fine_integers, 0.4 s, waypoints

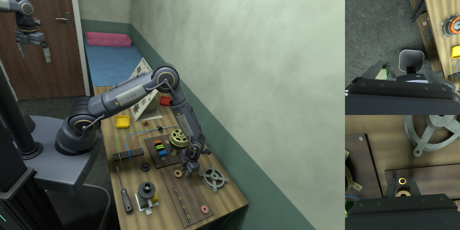R 98 -657 21, 0 1 -100, -87 -49 -1, 32. L 381 201 340, 0 0 -100, 0 -100 0, 110. Base. Camera -442 -504 780, 79 -4 -61, 9 -98 18
9822,-65680,2079,-27046,15841,37,3238,38078,20139,34041,-31401,1,31,11000,0,0,0

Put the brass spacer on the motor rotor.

9856,-65706,2144,-27132,15983,7,39,38069,20144,34044,-31411,8,13,11000,35,30,1
